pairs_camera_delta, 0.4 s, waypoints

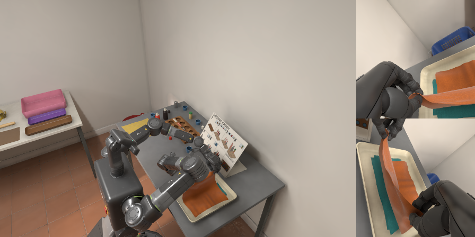R 40 414 1406, 6 82 57, 96 11 -26, 0, tips 16 47 121, 21 57 125, 4 54 124, -13 52 121, -27 54 109. L 231 347 1492, 18 88 44, -71 -19 68, 0, tips 15 -45 122, 22 -55 125, 4 -55 123, -12 -52 122, -28 -55 109. Base. Camera 1281, -2 -81 -58

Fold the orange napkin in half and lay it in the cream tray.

R: position x=+0 y=+1 z=+1 rotation rx=+0.1 ry=+0.0 rz=+0.0 thumb thumb_x=+0 thumb_y=+6 thumb_z=-2 index index_x=-1 index_y=-9 index_z=-3 middle middle_x=+0 middle_y=-1 middle_z=-1 ring ring_x=+0 ring_y=+0 ring_z=+0 little little_x=+0 little_y=+0 little_z=+0 | L: position x=-1 y=+1 z=+2 rotation rx=+0.0 ry=-0.1 rz=+0.1 thumb thumb_x=+2 thumb_y=-9 thumb_z=-4 index index_x=-1 index_y=+8 index_z=-3 middle middle_x=+0 middle_y=+1 middle_z=+0 ring ring_x=+0 ring_y=+0 ring_z=+0 little little_x=+0 little_y=+0 little_z=+0 | base forward=+0 left=+0 turn_left=+0.0
